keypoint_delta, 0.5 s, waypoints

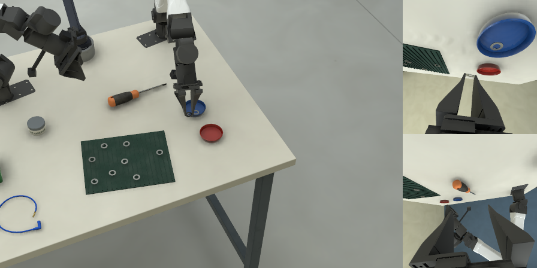R -338 1277 1427, 78 61 13, -22 8 97, 75. L -10 1340 1320, 13 75 -65, 98 0 20, 19. Camera 1398, 2 74 68, 100 -2 0

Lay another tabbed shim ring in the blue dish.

L511512571495502502503502503
